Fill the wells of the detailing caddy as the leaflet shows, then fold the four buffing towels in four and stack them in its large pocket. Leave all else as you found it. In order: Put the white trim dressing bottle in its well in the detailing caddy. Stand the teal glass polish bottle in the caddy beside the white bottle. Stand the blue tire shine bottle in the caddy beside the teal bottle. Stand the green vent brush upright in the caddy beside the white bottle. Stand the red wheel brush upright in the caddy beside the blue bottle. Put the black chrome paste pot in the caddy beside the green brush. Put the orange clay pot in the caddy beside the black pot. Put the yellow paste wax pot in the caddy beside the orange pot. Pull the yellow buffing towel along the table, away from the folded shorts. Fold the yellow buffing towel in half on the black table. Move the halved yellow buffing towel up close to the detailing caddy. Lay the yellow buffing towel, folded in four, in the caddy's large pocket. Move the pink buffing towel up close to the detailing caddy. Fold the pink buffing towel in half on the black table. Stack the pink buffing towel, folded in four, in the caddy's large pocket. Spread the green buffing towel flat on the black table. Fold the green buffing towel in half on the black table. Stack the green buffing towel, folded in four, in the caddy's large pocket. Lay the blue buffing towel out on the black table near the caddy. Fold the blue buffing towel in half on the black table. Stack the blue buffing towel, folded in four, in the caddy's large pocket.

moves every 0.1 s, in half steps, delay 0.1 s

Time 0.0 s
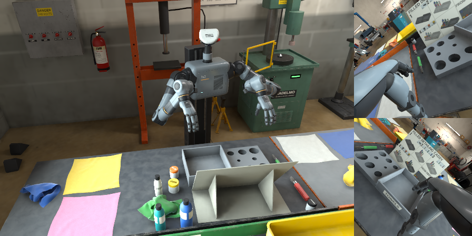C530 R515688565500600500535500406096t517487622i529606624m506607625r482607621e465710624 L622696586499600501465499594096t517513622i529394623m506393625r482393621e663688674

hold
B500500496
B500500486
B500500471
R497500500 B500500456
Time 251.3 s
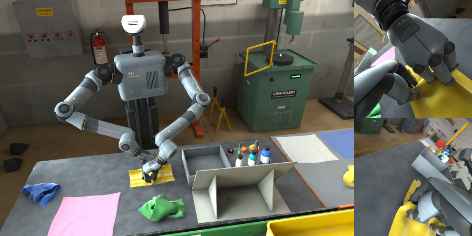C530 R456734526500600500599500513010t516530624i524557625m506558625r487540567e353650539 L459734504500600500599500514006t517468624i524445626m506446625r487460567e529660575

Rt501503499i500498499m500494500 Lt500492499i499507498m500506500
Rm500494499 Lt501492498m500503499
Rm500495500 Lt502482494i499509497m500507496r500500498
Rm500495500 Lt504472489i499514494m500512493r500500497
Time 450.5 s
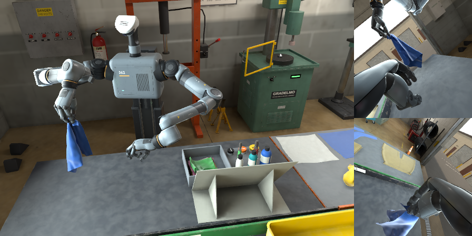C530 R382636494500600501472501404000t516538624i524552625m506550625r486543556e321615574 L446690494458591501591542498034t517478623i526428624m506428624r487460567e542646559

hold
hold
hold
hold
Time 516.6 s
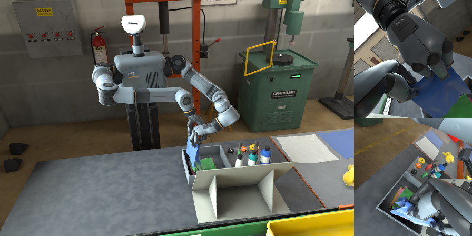C530 R514685533469595495594531513000t516535625i524552625m506551626r486542556e418619524 L518685511469595496594531513000t517463624i524446626m506448624r486457556e552659599

hold
hold
hold
hold
R500504500 L501504498499500502500
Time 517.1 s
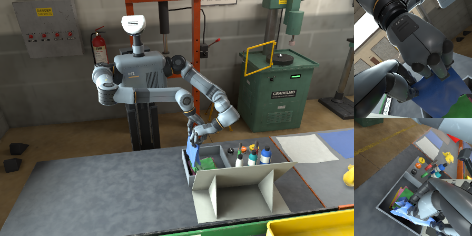C530 R514685533469595495594531513000t516535625i524552625m506551626r486542556e418619524 L518685511469595496594531513000t517463624i524446626m506448624r486457556e552659599

R500508500 L501508498
R502514501500500503500 L500512497498500503500
R500518500499500504500 L500518497499500504500
R498520499499500504500 L500520497499500504500
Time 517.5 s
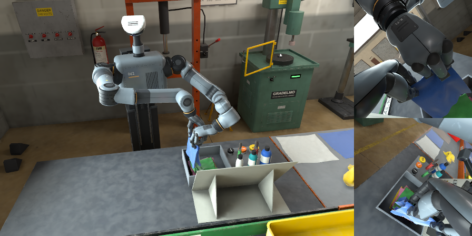C530 R515687533468595495594532513000t516535625i524552625m506551626r486542556e419620524 L518687511468595496594532513000t517463624i524446626m506448624r486457556e552660599

R496520499501500506500 L495520496499500504500
R490518500 L491516495499500504500
R488516498500500503500 L490514497499500504500
R494516501499500504500 L497516498499500504500
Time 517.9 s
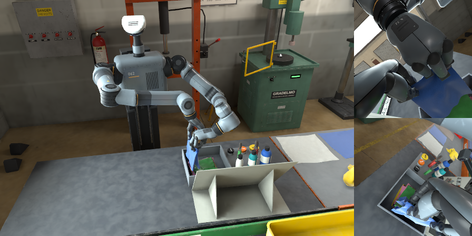C530 R513691533465594495593535513000t516535625i524552625m506551626r486542556e420622524 L517691510465594495593535513000t517463624i524446626m506448624r486457556e551662599

R504518501 L506518499499500504500
R516518502500500503500 L517516501
R525518504 L526516503
R526516506 L529514502
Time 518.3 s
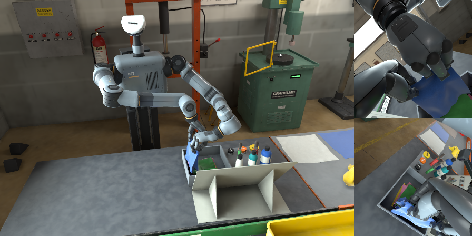C530 R515694533463593495592538513000t516535625i524552625m506551626r486542556e422623526 L518695510463593495592537513000t517463624i524446626m506448624r486457556e550663599

R526516506 L529514502
R526516506501500498500 L526514503
R526518506501500496500 L527516504500500497500
R527520504501500496500 L529518502501500496500
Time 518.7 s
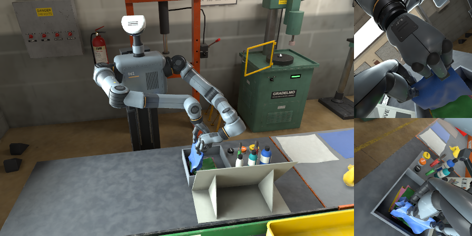C530 R521697534463593495592537513000t516535625i524552625m506551626r486542556e428626529 L524698511463593495592537513000t517463624i524446626m506448624r486457556e550662599

R527522504501500496500 L529520502499500494500
R529522505501500493500 L529522502501500493500
R526522506501500493500 L529520502501500493500
R526522506501500493500 L527520501499500494500
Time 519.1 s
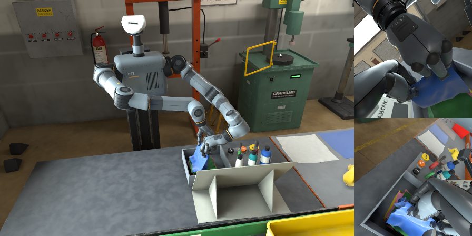C530 R528702535467594495593533513000t516535625i524552625m506551626r486542556e433629532 L531702512467594496593533513000t517463624i524446626m506448624r486457556e551662599

R526522506501500493500e520510516 L527520501499500494500
R525524504501500493500 L524522502501500493500
R522526505502500491500 L522524502502500491500
R516528505502500491500 L517526501502500491500
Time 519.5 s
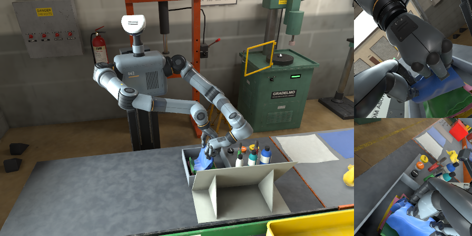C530 R533707535471596496595529513000t516535625i524552625m506551626r486542556e437632536 L537707513471596496595529513000t517463624i524446626m506448624r486457556e551661598

R513528503502500491500 L516526500502500491500
R512528502502500491500 L513526500501500493500
R512528502502500491500 L513526500499500492500
R513530503500500490500 L513526500500500490500
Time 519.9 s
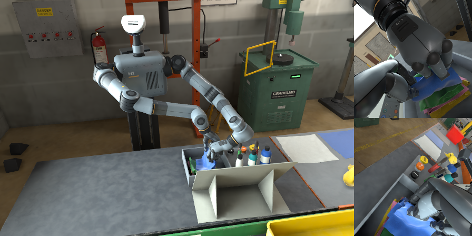C530 R537712536477597497596523514000t516535625i524552625m506551626r486542556e438636538 L540713513477597497596523513000t517463624i524446626m506448624r486457556e550661597

R513530503500500490500 L513526500500500490500
R512528502502500491500 L511526499500500490500
R510526503502500491500 L511524499501500493500
R509520502 L508518499501500496500
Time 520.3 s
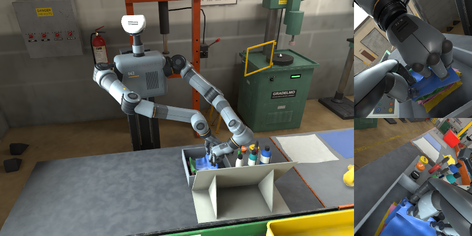C530 R540718536484599498598517514000t516535625i524552625m506551626r486542556e439641540 L543719514484599498598516513000t517463624i524446626m506448624r486457556e550661597

R503514502501500496500 L506512499501500496500
R502506501
hold
hold
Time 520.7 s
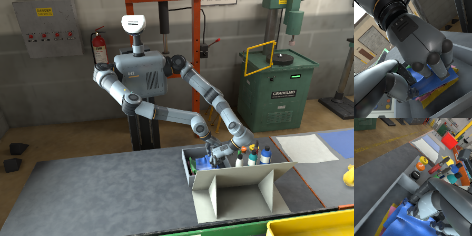C530 R541720536486599498598514514000t516535625i524552625m506551626r486542556e439643541 L544721514486599499598514513000t517463624i524446626m506448624r486457556e549661596

R499502502
hold
R497498500 L498494499499500502500
R496490499500500503500 L497488498
R491482498499500504500 L494480495499500504500
R490474497498500506500e497476488 L491474495498500506500e509492502
